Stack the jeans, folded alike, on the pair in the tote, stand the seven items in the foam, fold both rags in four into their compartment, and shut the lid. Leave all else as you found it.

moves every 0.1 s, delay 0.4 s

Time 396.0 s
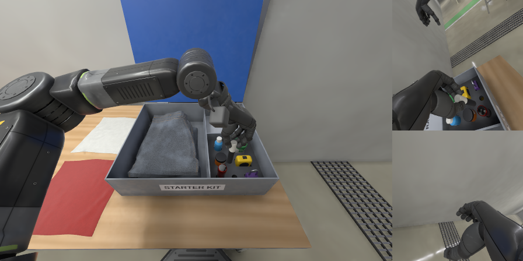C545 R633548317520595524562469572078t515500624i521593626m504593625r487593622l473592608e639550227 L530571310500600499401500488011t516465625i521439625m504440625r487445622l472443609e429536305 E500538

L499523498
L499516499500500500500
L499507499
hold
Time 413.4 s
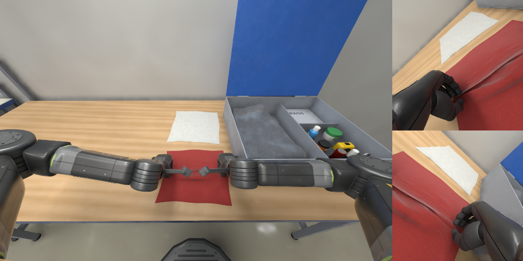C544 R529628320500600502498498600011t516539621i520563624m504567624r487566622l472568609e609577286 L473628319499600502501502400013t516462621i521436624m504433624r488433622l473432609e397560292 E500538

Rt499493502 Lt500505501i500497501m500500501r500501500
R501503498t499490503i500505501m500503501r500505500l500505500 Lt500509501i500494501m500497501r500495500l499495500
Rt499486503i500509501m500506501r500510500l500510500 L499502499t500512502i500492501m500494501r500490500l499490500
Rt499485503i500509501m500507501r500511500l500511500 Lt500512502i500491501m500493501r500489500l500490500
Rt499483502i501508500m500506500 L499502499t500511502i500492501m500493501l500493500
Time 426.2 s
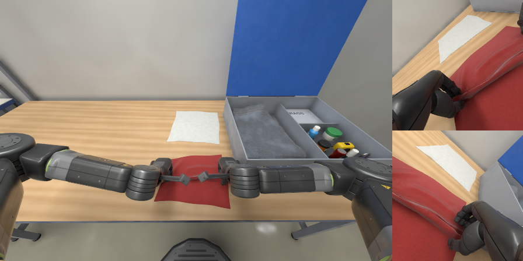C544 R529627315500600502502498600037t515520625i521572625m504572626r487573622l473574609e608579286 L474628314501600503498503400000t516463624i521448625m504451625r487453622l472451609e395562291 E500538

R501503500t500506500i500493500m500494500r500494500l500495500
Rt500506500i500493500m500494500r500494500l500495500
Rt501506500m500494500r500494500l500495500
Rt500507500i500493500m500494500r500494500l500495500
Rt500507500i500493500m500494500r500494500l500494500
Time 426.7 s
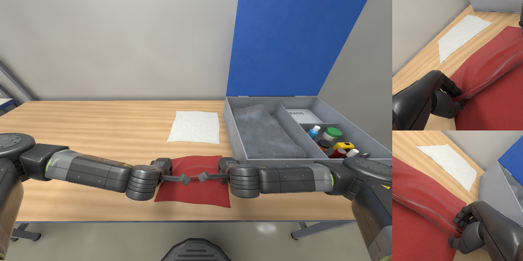C544 R529627315500600502502498600029t515524625i521569626m504567626r487567622l473570609e608579286 L474628314501600503498503400000t516464624i521449626m504451625r487453622l472451609e395562291 E500538

R501502500t500508499i500493499m500494499r500494500l500494500
Rt501509499i500493499m500494499r500494499l500494500
Ri500494500m500494500r500494499l500494500
R500502500t501506500r500494500l500494500
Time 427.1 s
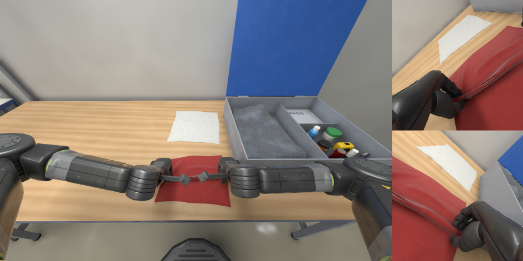C544 R529627315500600502502498600018t515527625i521561626m504559626r487559622l472564610e608579287 L474628314501600503498503400000t516464624i521449626m504451625r487453622l472451609e395562291 E500538

R500503499t500506500i500494499m500495500r500495500l500494500
Rt501505499i500494498r500496500l500494500
Rt503524490i498485494m501492496
Rt506541478i497476488m501487493
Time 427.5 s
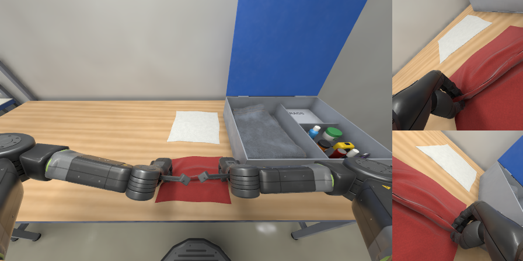C544 R529627315500600502502498600003t515535625i521553626m504553626r487552621l472556610e608579286 L474628314501600503498503400000t516464624i521449626m504451625r487453622l472451609e395562291 E500538

R501503499t508550468i497471484m501484491
Ri498471484
hold
Rm501485491
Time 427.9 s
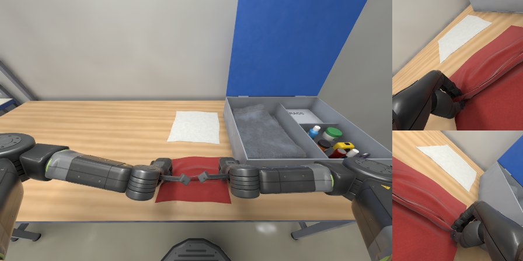C544 R529627315500600503502497600000t514536625i520550625m504551626r487547622l472550610e608580286 L474628314501600503498503400000t516464624i521449626m504451625r487453622l472451609e395562291 E500538

R500502499
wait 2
Rt508548469
Lt499497499i500502499
R500500499 L500498500t501483494i499509496m500504498
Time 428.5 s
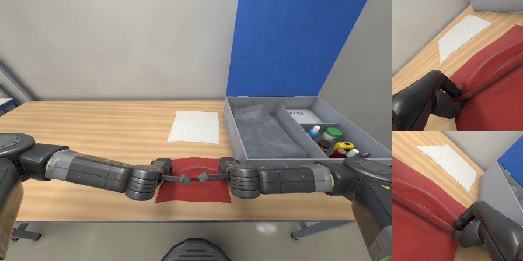C544 R529628315500600503502497600000t515538624i521549625m504550625r487547622l472549610e608580286 L474628314501600503498503400000t516464624i521449626m504451625r487453622l472451609e395562291 E500538

R501497499 L500495500t503468484i498518491m501509495
R500493500 L500491500t506455471i497526485m501513492
R500488500 L500487499i497527485
R500484499499500500500 L500484499499500500500t506457472
R500482499 L500482499i497528485m500513493
R500481500 L500481500
R500481499 L499481499500500501500t506457472
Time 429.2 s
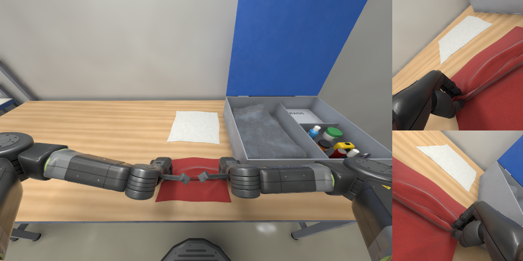C545 R529627314500600502502498600000t515538624i522550625m504549625r487547622l472549610e608579286 L474626314501600503498503400000t516461623i521449625m504453624r487453622l472451609e395561291 E500538

R500481500 L499481500499499501500i497529484m501514492e500486501
R500481500499499500500 L500481500i497530484e501486501
R500481501 L500481501t506456471e499487499
R501481501 L500481501e498488498
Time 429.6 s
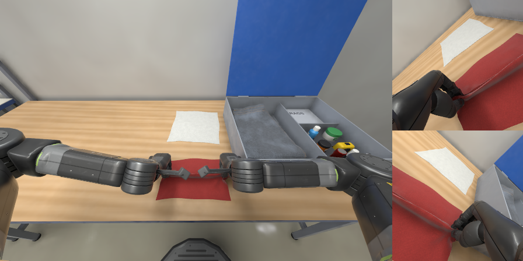C545 R529620315500600501502499600000t515538624i522550625m504549625r487547622l472549610e608576288 L474619314501600502497502400000t516460623i521448626m505453625r487453622l472451609e394557291 E500538

R500481501 L500481501i496530483
R500481501 L500481502500499500500
R500481502499499500500 L499481502
R501482502e500487503 L499482502
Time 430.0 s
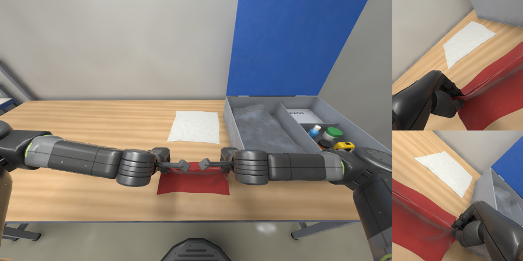C545 R529612315500600501501499600000t515538624i522550626m504549625r487547621l472549610e608572289 L473612314500600501498501400000t516460623i521449626m504454624r487453622l472451609e394552291 E500538

R501483502 L500484502499500500500
R500485502 L500485502
R500488501 L500488501
R500492500 L500491500
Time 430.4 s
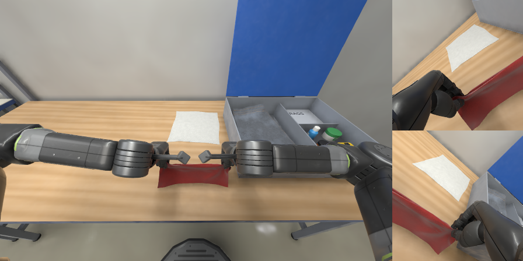C544 R529605316500600500501500600000t515538624i522550626m504549625r487547621l472549610e607569290 L473605316500600501499501400000t517460623i522449626m504454625r487453622l472451609e394548290 E500538

R500496500
R500498500
hold
hold
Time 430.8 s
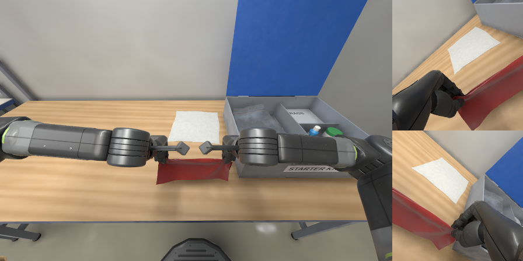C545 R529599317500600500500500600000t515539624i522550626m504549625r487547621l472549610e607564291 L473599316500600500499500400000t517460623i522449626m504454625r487453622l472451609e394545289 E500538

L500499499
hold
hold
hold
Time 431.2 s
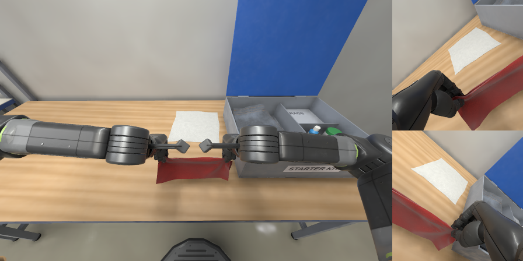C545 R529598317500600500501500600000t515539624i522550626m504549625r487547621l472549610e607564291 L473598317500600500499500400000t517460623i522449626m504454625r487453622l472451609e394544289 E500538

hold
hold
hold
hold
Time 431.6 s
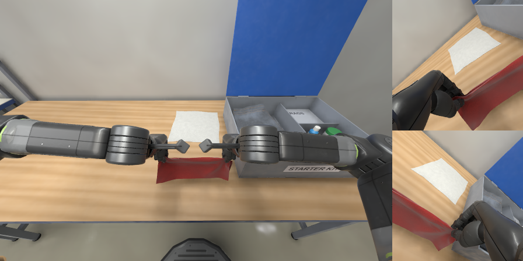C545 R529598317500600500500500600000t515539624i522550626m504549625r487547622l472549610e607564291 L473598317500600500499500400000t517460623i522449626m504454625r487453622l472451609e394544289 E500538

hold
hold
R500499499498500500500 L500500500499499500500
R500500500497500500500 L500500500497499500500
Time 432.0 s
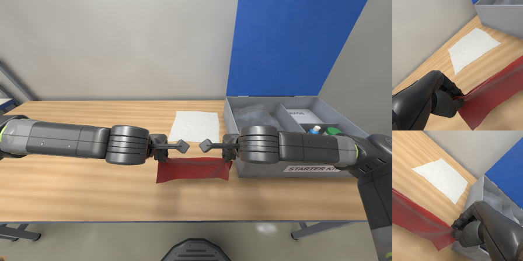C545 R529598317500600500500500600000t515539624i522550626m504549625r487547622l472549610e607564291 L473598317500600500499500400000t517460623i522449626m504454625r487453622l472451609e394544289 E500538

R500501501495500500500 L500501502495500500500
R500502502494500500500 L500502503494500500500
R500503504492500500500 L500504504492500500500t506456471
R500504505491499500500 L500505506491500500500e501498501
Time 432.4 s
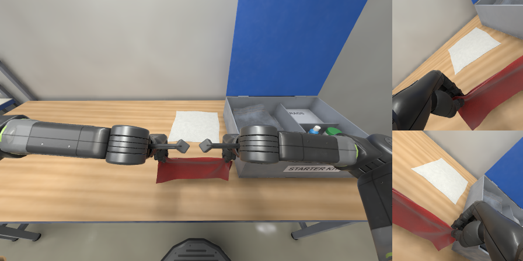C545 R529599317500600499501501600000t515539624i522550626m504549625r487547621l472549610e607564291 L473598317500600500500500400000t517460623i522449626m504454625r487453622l472451609e394544289 E500538

R500504506491500500500 L500505507490500500500
R500504507491500500500 L500505508491500500500
R500505507490500500500 L500505508491500500500
R500505508491500501500 L500505509491500500500
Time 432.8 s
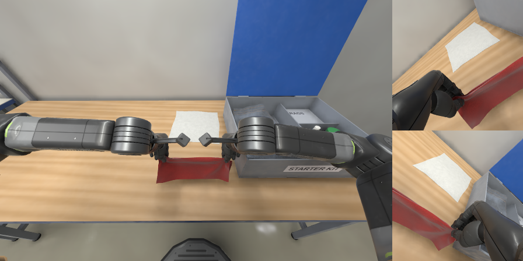C545 R529600318500600490501510600000t515539624i522550626m504549625r487547622l472549610e607564292 L473599318500600491500491400000t517460623i522448626m504454625r487453622l472451609e394545290 E500538

R500505509491500501500 L500505510491499500500
R501505510492500500500 L500506510492499499500
R501506512493500499500 L500506512493500500500
R500506513494500500500 L499506514493500500500
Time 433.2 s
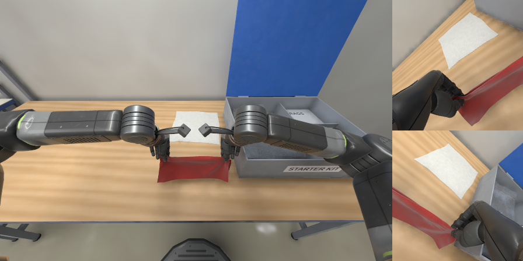C544 R529602321500597477500523597000t515539624i522550626m504549625r487547621l472549610e605565292 L473602321500597477500477403000t517460623i522448626m504454625r487453622l472451609e395545291 E500538

R500507515493500500500 L500507515493500500500
R500507515493500500500 L500507515493500500500
R500507515494500500500 L500507515494500500500
R500507515494500500500 L500507515494500500500
